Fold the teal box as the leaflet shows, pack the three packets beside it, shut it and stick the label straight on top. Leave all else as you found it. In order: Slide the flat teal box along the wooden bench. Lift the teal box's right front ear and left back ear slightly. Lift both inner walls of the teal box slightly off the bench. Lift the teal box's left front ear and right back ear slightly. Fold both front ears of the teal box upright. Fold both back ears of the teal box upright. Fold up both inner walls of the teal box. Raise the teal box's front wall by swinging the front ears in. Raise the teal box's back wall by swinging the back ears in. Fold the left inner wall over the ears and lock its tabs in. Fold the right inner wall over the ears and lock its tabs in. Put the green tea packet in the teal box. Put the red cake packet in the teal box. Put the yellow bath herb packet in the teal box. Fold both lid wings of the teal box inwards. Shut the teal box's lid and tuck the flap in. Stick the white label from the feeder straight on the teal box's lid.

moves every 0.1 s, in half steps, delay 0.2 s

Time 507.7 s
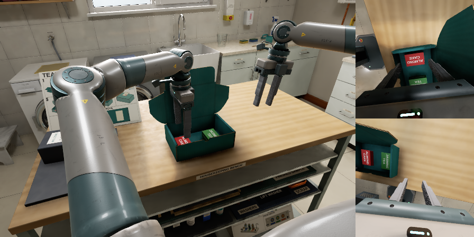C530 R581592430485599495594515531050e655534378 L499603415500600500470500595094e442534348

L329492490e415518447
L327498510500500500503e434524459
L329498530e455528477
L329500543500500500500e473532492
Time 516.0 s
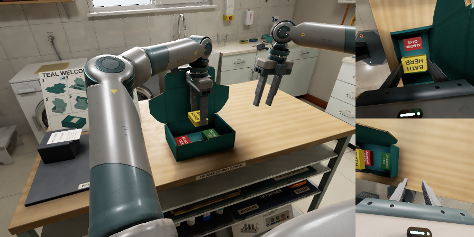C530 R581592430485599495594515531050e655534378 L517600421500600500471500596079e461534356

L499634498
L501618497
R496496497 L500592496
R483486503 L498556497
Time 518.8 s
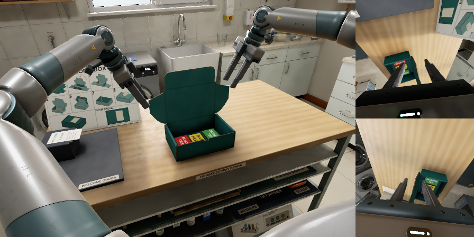C530 R551576454461592509529522407050e633525382 L466579426535589531470479593069e415540328

L502498499500500500497
L501498497
L501498497500500500497
R501496497
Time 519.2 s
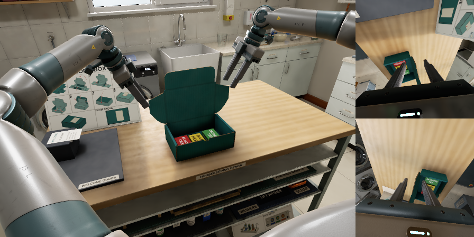C530 R551577454461592509529522407050e633525382 L466579427535589531470479593063e415540328

R501496497 L501498497500500500497
R501496497
L501498497500500500497
hold
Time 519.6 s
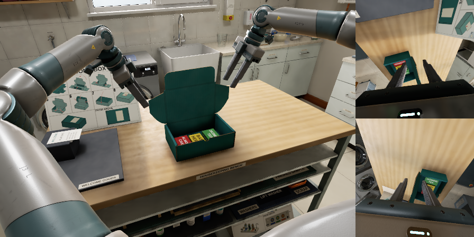C530 R551576454461592509529522407050e633525382 L466579427535589530470480593057e415540328

L501498497500500500497
hold
hold
R491530496488500495500 L514526501489500497500
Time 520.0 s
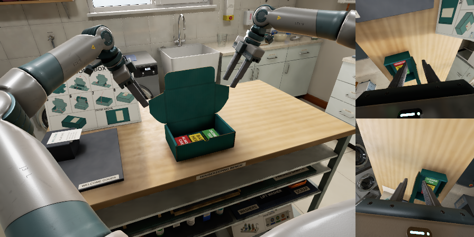C530 R551576454461592509529522407050e633524382 L466579427535589530470480593051e415540328

R480560493477500492490 L528554505477500492489
R470588492466500489500 L540580510469500490500
R469594494466500489490 L542588513466500489490
R478568494475500491500 L532564507475500491500
R489536492485500494470 L519534501484500495471
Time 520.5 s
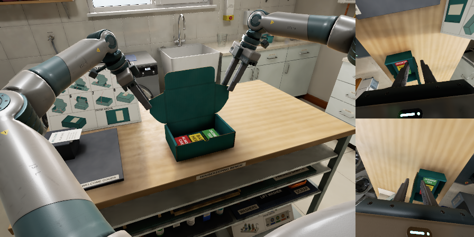C530 R548585453465594498529510405031e623531387 L470587428538590520470491595030e420545335

R498510492495500498500
R501500493500504500500 L505500493500496500500
R499500489500524500500e516486491 L508500489500476500500
R499500482502548499500 L513500481500452500500
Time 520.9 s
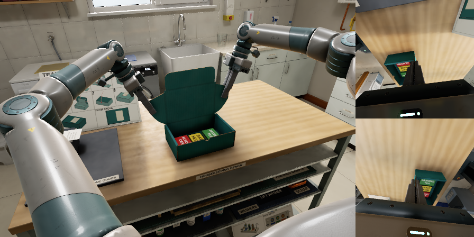C530 R547592453468594490530500404002e618534389 L473594428541590512470501595002e423547339

R500500475502566499500 L518500474498432501500
R499500470502576499500 L522500469498422501500
R497500470502580499500 L526500472498420501500e482452460
R493500472502582499500 L529500474498420501500
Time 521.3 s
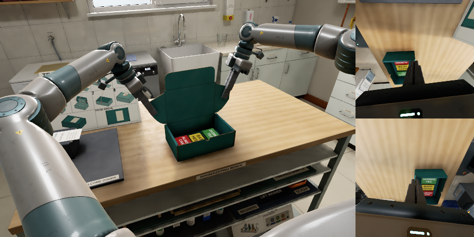C530 R547592451466594498506500400002e626528386 L474594426536590522448500585002e416544332

R491500471502582499500e512446468 L531500478498420501500
R489500472502580499500e504458475 L534500479498420501500
R485500474502580499500e493468483 L534500483498420501500
R485500477501580497500e482476489 L536500487498420501500
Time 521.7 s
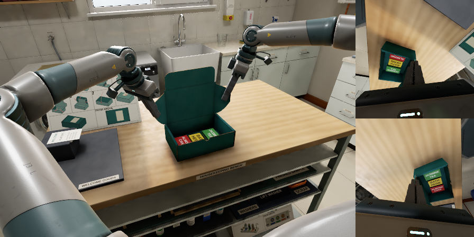C530 R546592447468594512463500407002e631520380 L478594422524590536416500555002e416535327

R483500478501580497500e467472491 L536500491498420501500
R481500479501580497500e459478496 L537500493498422501500
R480500481501578497500e446474494 L532500496498430501500
R480500484501574497500e436472492 L529500498498438501500
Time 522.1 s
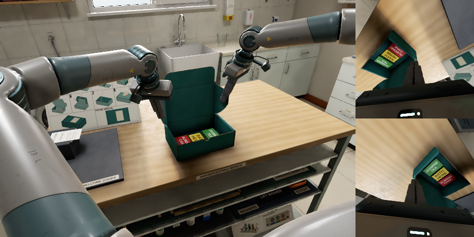C530 R544592443477594524427500431002e628515378 L483594420507590542401500515002e424525329

R480500488501572497500e433482499 L525500500498446501500
R481502487503568498500e436488501 L521502500500452500500
R489506485514550504500e470494501 L517508493511466503500
R498512480527528508500e509496495 L512514484525480507500
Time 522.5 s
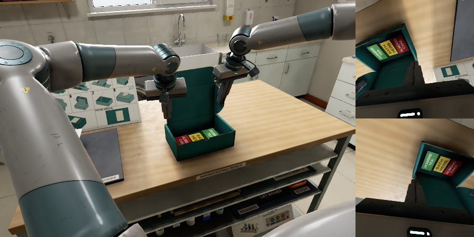C530 R540592441489594532406500466002e619511377 L488594420492591542402500481002e434519334

R507516475536512512500e538502495 L509520479536492512500
R510518474541504511500e547510499 L507522475539496512500
R510520474541502511500e539512501 L505524476539498512500
R510524476543500511500e533522509 L504526479542498513500
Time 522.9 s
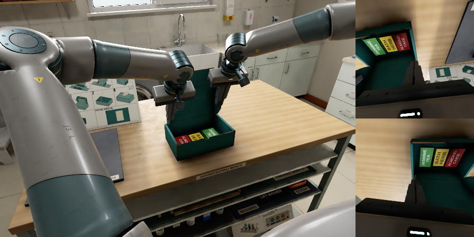C530 R540594438489587548402498482002e623511376 L490596418483582555404500470002e436516333

R510524476543500511500e529534518 L504528479542498513500
R508524477541502511500 L504528479542498513500
R507524480538502511500 L504528482539498512500
R506524483538502511500 L503526485538498511500
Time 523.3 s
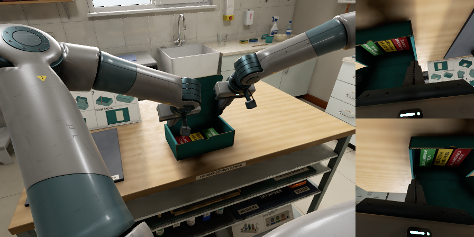C530 R541597434483572567402495481002e630515377 L491600416477566572405499470002e438517335

R507524484535502510500 L502526487536498512500
R506522485534502508500 L503524489535498510500
R505516488525502507500e482534521 L503518489525500507500e525538536
R504508491514502504512
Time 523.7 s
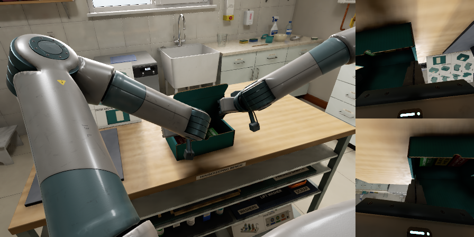C530 R542601432479558579402493480002e630522382 L491604414474550582405499470002e441523342

R502502495
R503496494 L500500496502500499500
R506484474
R511470450
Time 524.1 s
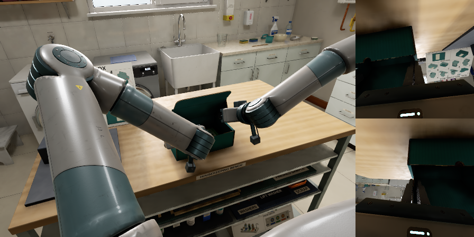C530 R542602431478550584403491479014e629524383 L491606413472542586405499470002e443526344

R516458431e507462475
R524452425500496496500
R552454446495480480500
R580456471491460464500e638452418
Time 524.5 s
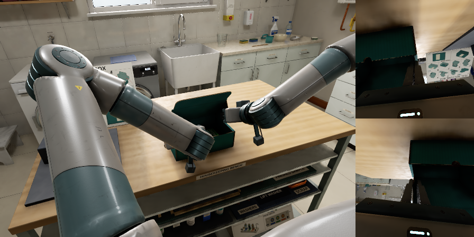C530 R544598424478550584402492480014e631519380 L491606413473542587405500470002e443526344

R587448499488446454500e657448396
R575436515487440452500e635442385
R548426524488442454500e580428389
R523422528490448457500e526418403
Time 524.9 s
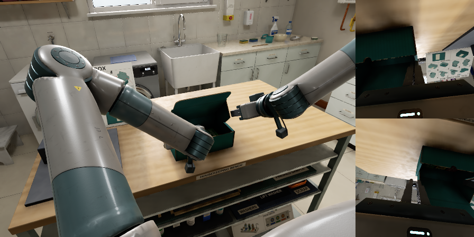C530 R555591420473558576408508461014e651511366 L491606413473542587405500470002e443526344

R504420532492452461500e491424427
R492420534493454463505e483452461
R478422535493454463500e480488502
R467426535492452461500e478520538
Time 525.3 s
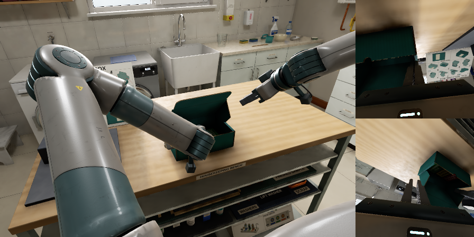C530 R560580425467570564427524436017e655500352 L491606413473542586405500470002e443526344

R452432534490448457508e455530562
R428438531487442452500e415522573
R405448523486434446508
R384462506487430443500
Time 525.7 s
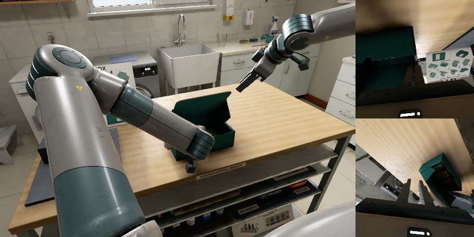C530 R555569431469579552451534419027e649502359 L491606413472542586405500470002e443526344

R373478486486428442508
R372496468486426442500
R376508455488434445509
R378514447491450459500e332508516
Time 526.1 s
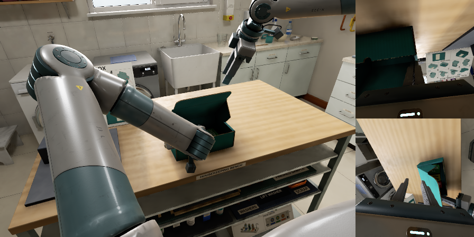C530 R538563433479591535495535406043e623502369 L491606413473542586405499470002e443526344

R394514450495468475508e367504504
R428510465
hold
hold
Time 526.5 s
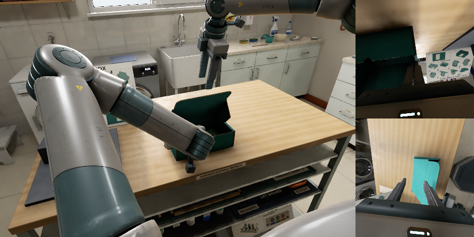C530 R518565425492596526528527408060e601503370 L491606413473542587405499470002e444526344

hold
R502500499500500500500
hold
hold
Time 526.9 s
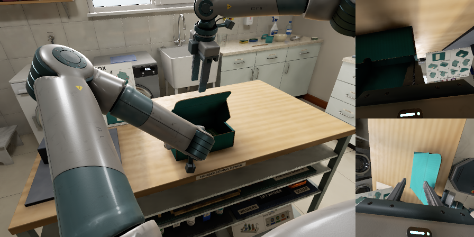C530 R517566425492596526529527408060e599503370 L491606413472542586405499470002e443526344

R501498497
R506508485
R514536455
R519558436
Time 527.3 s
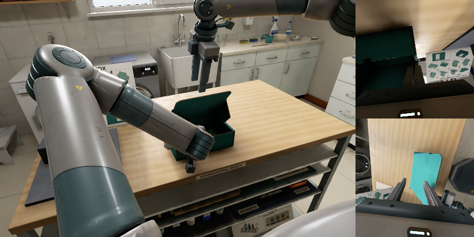C530 R517566425492596526529527408060e599503371 L491606413473542586405499470002e443526344

R519566439500498500500
R513562458
R508566477
R503566494494500497500
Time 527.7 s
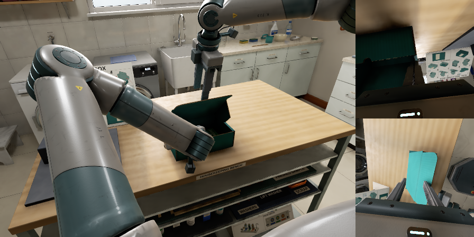C530 R519573417492596526529528408059e605502370 L491606413473541587405499470002e444526344

R501562506480500493500
R497556515465500487500
R496550521455500486500e430578551
R494546522461500488500
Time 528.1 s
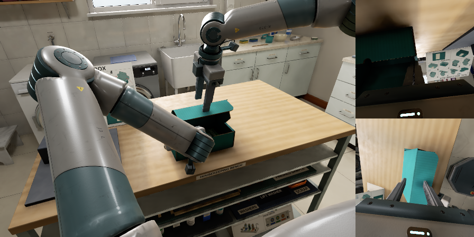C530 R519582416493597522529523407060e603507375 L491606413473541587405500470002e443526344

R495534519483500494500
R496522514505500502492
R497512511523498508500
R497506511531500510494
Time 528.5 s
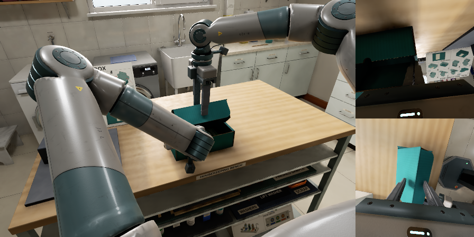C530 R518589419499600503530503405061e596515379 L491606414473541587405500470002e443526344

R497506511531500510500
R497504511531500510493
R497504511530500508500
R496502509525500509490
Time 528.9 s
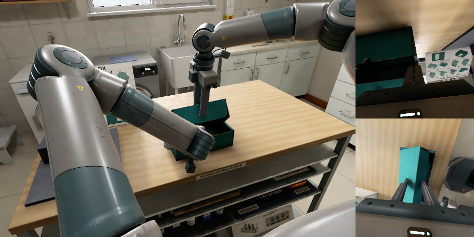C530 R518590421495598517530518406042e600511377 L491606413472542586405499469002e444526344

R498502508517500506494
hold
hold
hold
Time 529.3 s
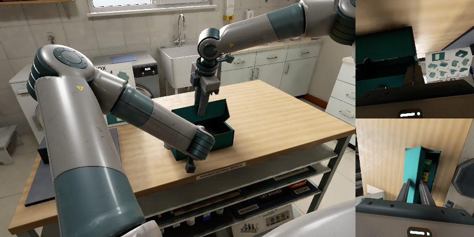C530 R517590422490595529529531409035e603508375 L491606413472542586405499469002e444526344

hold
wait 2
L503498496501500497510
hold
R500500500502500499497
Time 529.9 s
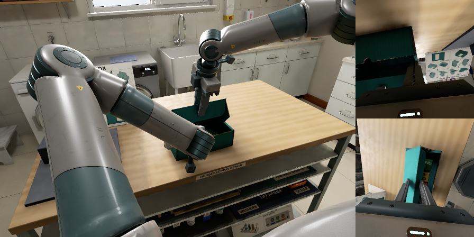C530 R517590422490595530529531410035e603508375 L491606413472542586405499469012e444526344

R500500500502500499508
L505494488
L513482465
L521470440e514472492
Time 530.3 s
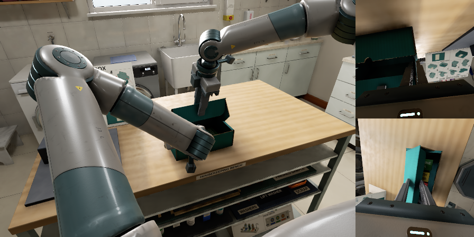C530 R517590422490595531529532410034e603508375 L491606413472542586405500469012e443526344

L525460422e522462490
R501506497505500502500 L507456418496500500500
R503518489520502507500 L451454424484500495500
R507530480534502511500e507462468 L395454435468498493500e361450358
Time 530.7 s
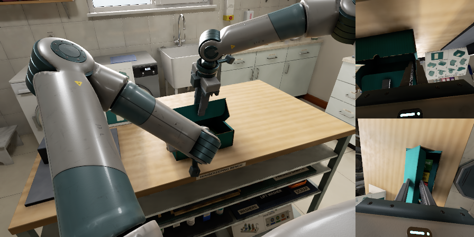C530 R517590422490595531529532410034e603508375 L494601403473542586405500470012e446521342

R510540474542502513500e505456463 L354454440453498485500e323454303
R510544469545500514500e499470473 L343458453447500484500e333472293
R510544469542498513500e498496497 L346472488457500489500e355518336
R508544473540498514500e495518516 L350490527466498501505e396548400
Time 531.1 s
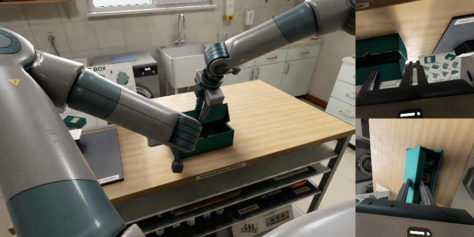C530 R518596419485586549526552418035e604501370 L475594393474560575405498468012e423513317

R508544477537498513500e484530525 L348506556463496521500e445554471
R507540480529500511503e479530523 L345514566454494537509e488538523
R506526483506500503500e487514510 L344514569447492548500e522520556
R507512484484500495500e501498497 L345514566445492554506e536524581
